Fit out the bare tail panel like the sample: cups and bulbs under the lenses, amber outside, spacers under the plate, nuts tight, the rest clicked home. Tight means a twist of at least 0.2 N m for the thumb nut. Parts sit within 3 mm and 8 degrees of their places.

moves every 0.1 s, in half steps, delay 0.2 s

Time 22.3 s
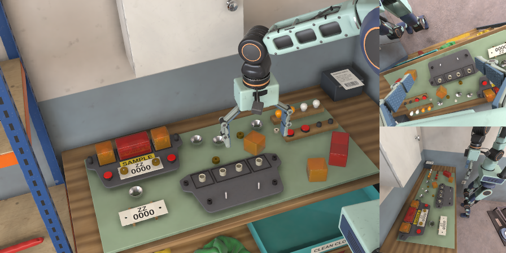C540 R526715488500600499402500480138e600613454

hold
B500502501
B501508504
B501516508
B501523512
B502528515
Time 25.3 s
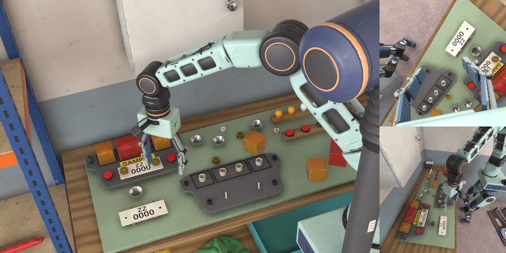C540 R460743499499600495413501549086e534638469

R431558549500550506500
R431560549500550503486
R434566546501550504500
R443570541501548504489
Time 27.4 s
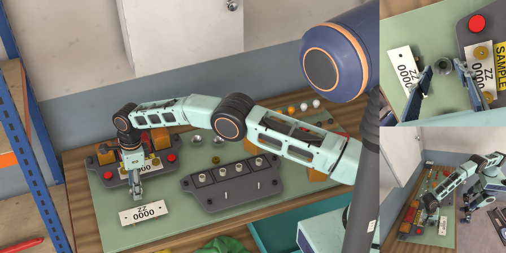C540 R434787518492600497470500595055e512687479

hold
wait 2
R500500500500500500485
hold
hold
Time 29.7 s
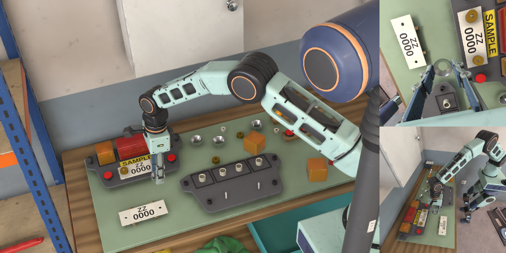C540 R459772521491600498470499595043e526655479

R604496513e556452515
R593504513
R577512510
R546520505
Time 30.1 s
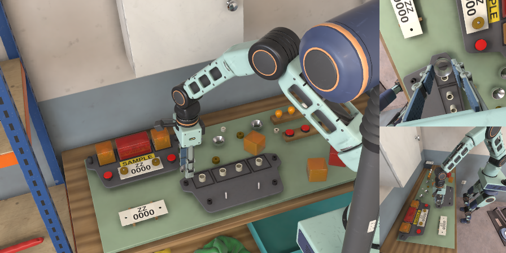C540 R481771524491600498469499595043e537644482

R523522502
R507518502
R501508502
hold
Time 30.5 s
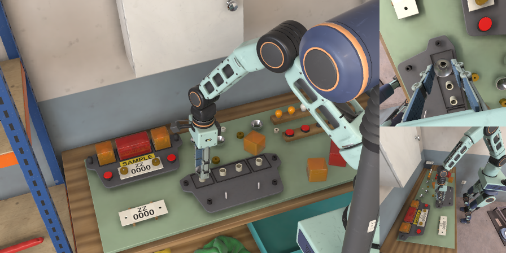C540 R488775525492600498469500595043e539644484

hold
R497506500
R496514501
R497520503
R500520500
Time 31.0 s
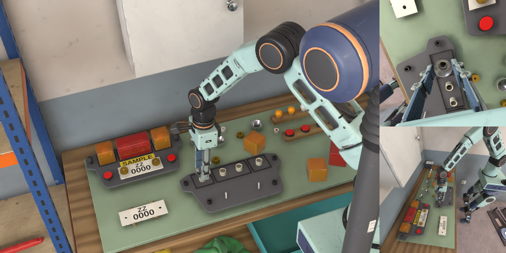C540 R487777525492600498469500595043e539645485

R500522500
R500522500
R500514500
R500504500
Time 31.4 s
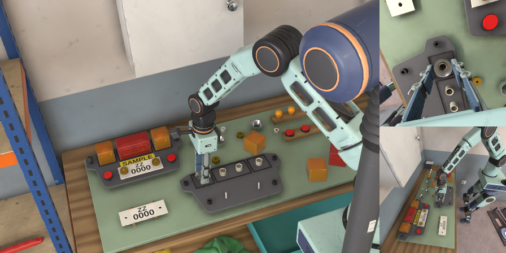C540 R487782525492600497469500595043e537648486

hold
hold
R500502500500500500512
hold
hold
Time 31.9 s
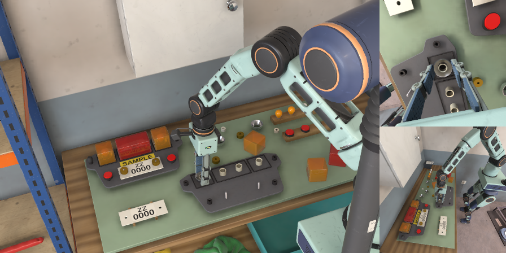C540 R487782525492600498470500595045e537648486

hold
hold
hold
R498478501
R500458506498504501500
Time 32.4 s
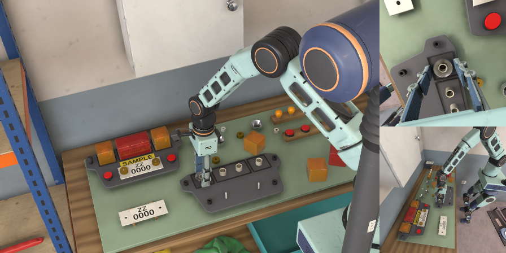C540 R487782525492600498470500595055e537648486

R499454530498514504500
R497464558498526507503
R495476573498532510503
R497486576498534513500
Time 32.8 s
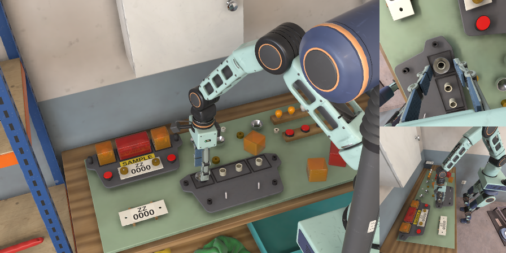C540 R487774532488599498480500598056e540645486

R496490578499536514500
R494494579500536513500
R494494579502534511500
R496496578503534513500
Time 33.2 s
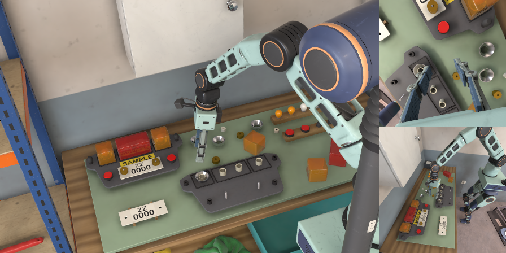C540 R486771547480598500503501600058e543650493

R495498580505536512500
R494504579505534512503
R493510572505532512500
R497518561505528509500
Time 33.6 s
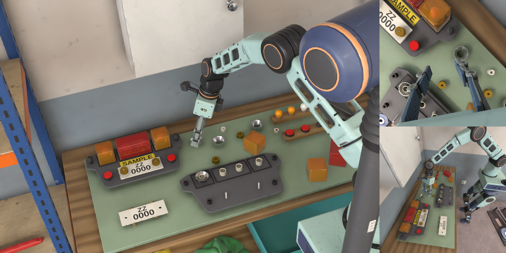C540 R484771564473596508529500596058e543656498

R497520537505518506500
R497520515503508503500
R500512506501504502500
R500508500
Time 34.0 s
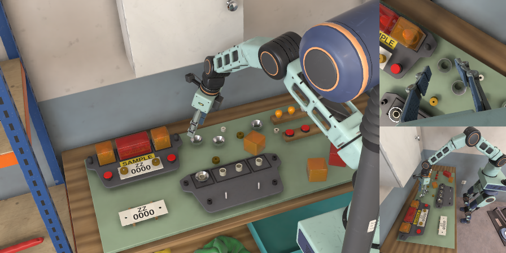C540 R483775575470594515546500589061e542661501

hold
hold
hold
R497522500
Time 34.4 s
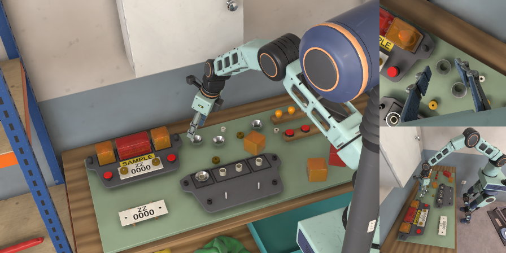C540 R483776575470594516547500588061e542662501

R496542498
R496548498
R499538498
R500524500
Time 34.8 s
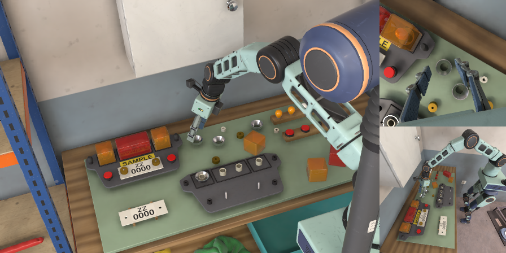C540 R483783575470594516547500588061e541666503

R500514500
R500506500
hold
hold
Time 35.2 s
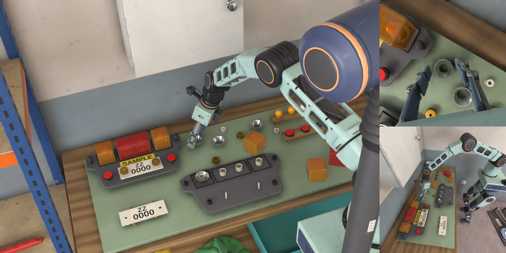C540 R483787575470594516547500588061e540668504

R500500500500500500479
hold
hold
hold
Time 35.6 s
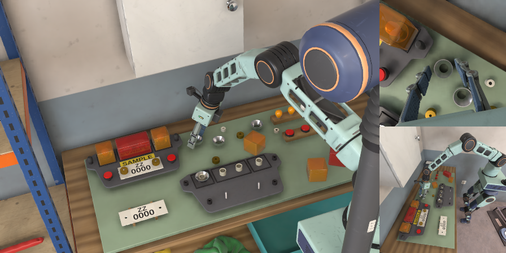C540 R483787575470594516547500588051e540668504

hold
hold
R500500500500500500497
R500500500500500500497
R500500500500500500497
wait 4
R505476488500496500500e516474497
R515454471500490500500
R530448445500480500500
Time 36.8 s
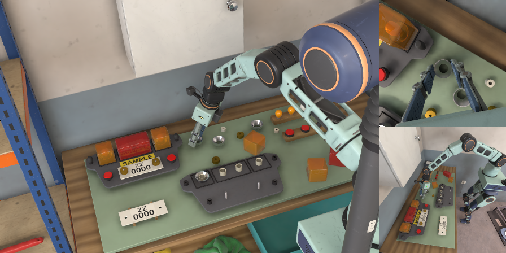C540 R483785574470594515545500589043e542666504

R540460418500472500500
R545470405499468498500
R545474403499468498500
R545480403497468500500
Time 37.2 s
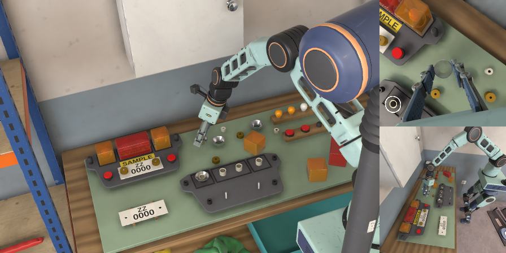C540 R491776558467594510528499596043e552650499

R547484404497468500500
R542492411497470500500
R536502422499474498500
R522514452499482498500
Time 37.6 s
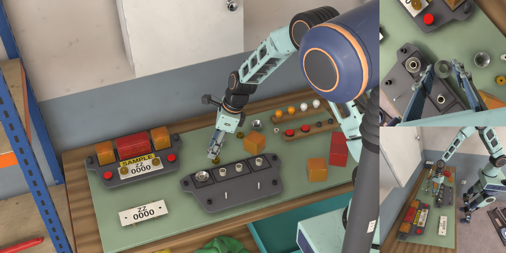C540 R500772540465594504508499600043e563638495

R512522477497490500500
R505518493
R502510499
R500504500499500498500
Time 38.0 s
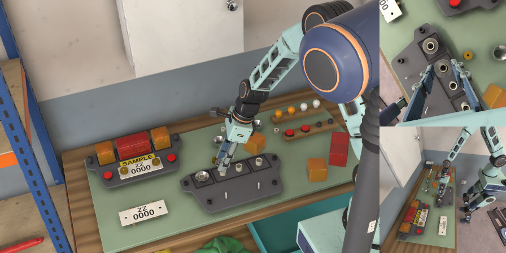C540 R504775530465594499496499600043e566638496

hold
hold
hold
R497504500
